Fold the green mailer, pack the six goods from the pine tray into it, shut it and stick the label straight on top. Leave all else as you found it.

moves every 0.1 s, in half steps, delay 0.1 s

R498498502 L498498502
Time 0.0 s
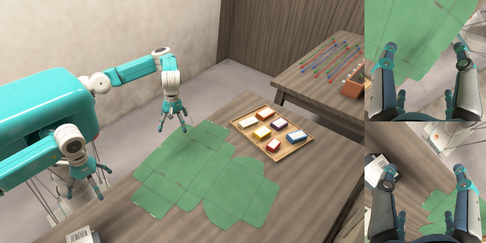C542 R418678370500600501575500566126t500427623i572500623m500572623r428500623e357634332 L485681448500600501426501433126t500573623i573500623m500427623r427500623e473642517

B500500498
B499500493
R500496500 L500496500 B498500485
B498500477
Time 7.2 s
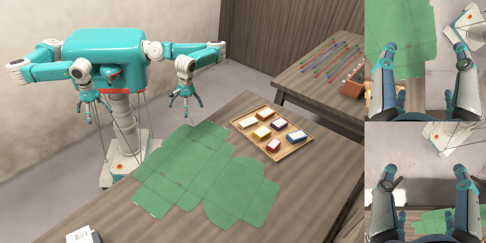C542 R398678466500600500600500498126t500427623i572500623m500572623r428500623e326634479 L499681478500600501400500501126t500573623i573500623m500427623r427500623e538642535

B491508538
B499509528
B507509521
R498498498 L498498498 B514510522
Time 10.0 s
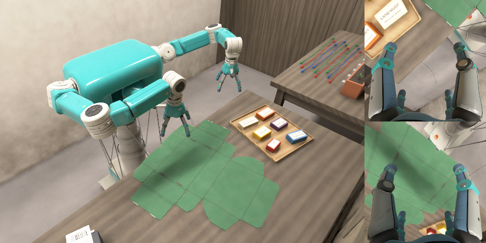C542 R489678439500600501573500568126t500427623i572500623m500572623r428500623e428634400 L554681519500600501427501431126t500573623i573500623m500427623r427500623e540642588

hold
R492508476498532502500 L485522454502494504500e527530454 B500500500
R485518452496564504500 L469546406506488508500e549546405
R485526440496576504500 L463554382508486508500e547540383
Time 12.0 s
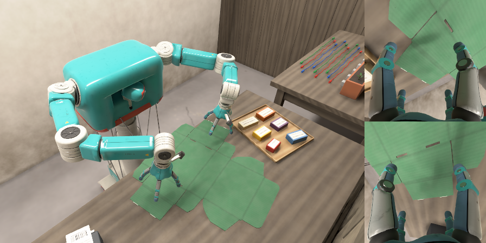C542 R474702385485599507480504402126t500427623i572500623m500572623r428500623e409644384 L537705469486599510442500418126t500573623i573500623m500427623r427500623e550660536

R485520448494570504500
R488512468496544504500e496504498
Re500498500
R500494500
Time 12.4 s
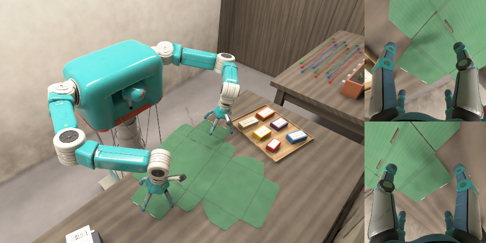C542 R471706375485598510442500418126t500427623i572500623m500572623r428500623e407646383 L537705469486599510442500418126t500573623i573500623m500427623r427500623e550660537

hold
hold
hold
R498496504 L498496502
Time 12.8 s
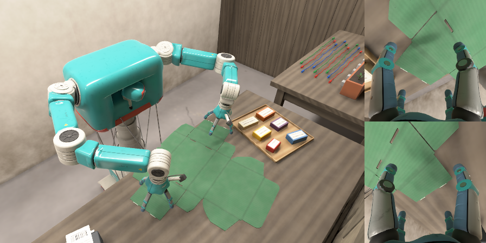C542 R471705375485598510442500418126t500427623i572500623m500572623r428500623e407646383 L537705469486599510442500418126t500573623i573500623m500427623r427500623e550660537

R498494504 L498494502
hold
hold
hold
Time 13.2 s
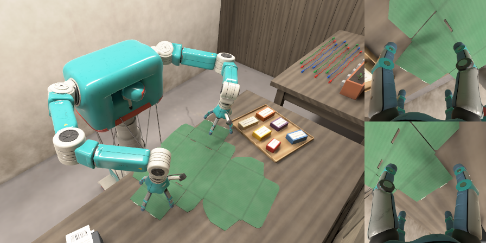C542 R471705376485598510443499418126t500427623i572500623m500572623r428500623e407646383 L537705469486599510442500418126t500573623i573500623m500427623r427500623e550660537

R500524504 L496536506
R500550508 L494570512
R500556508 L496568510
R500548506 L500542504
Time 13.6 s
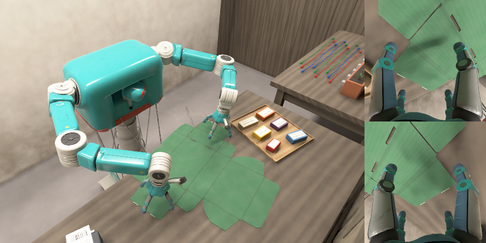C542 R471712377485598510443499418126t500427623i572500623m500572623r428500623e407649383 L536715471486598510442500418126t500573623i573500623m500427623r427500623e549664538

R498538504 L500520502
R498526502500502498500
R498512500
R498504500
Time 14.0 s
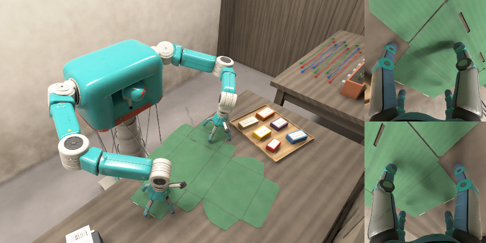C542 R471719377486599510442500419126t500427623i573500623m500572623r428500623e408654384 L536719471486599510442500418126t500573623i573500623m500427623r427500623e549667539

hold
hold
L498502500
L498504500
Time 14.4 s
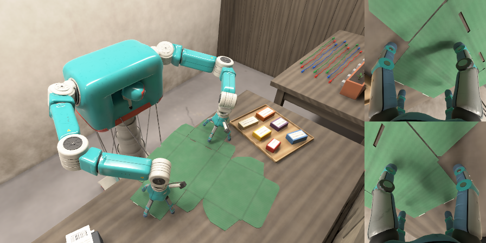C542 R471720377487599509442500419126t500427623i572500623m500572623r428500623e407654383 L536719471486599510442500418126t500573623i573500623m500427623r427500623e549667539

hold
Ri501500500
hold
hold
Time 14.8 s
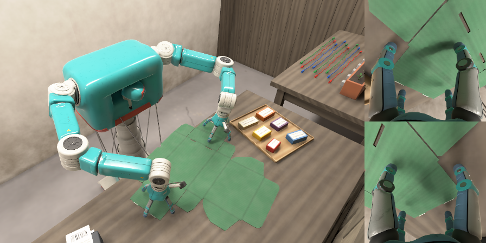C542 R471720377487599509442500419126t500427623i572500623m500572623r428500623e407654383 L536719471487599509442500418126t500573623i573500623m500427623r427500623e549667539

R494502504 L492502500
R488500508 L482500498
R486498510 L476498496
R484496512e492492496 L476498498i497500501
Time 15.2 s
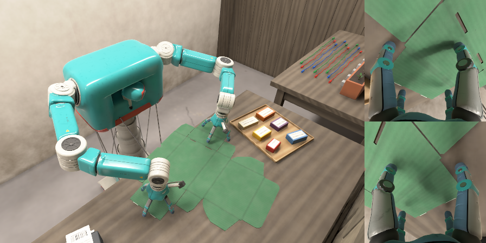C542 R470720378487599509442500419126t500427623i576500622m500572623r428500623e406654383 L534719470487599509443500418126t500573623i575500622m500427623r427500623e549667538

R480496518502502502500i497500501 L482498506502504502500i496500502
R476496526502504502500 L490498514502506502500
R472498534500506502500i497500501 L492500520502506502500
R466498540500508500500i496500501 L490500522500508502500i495500502
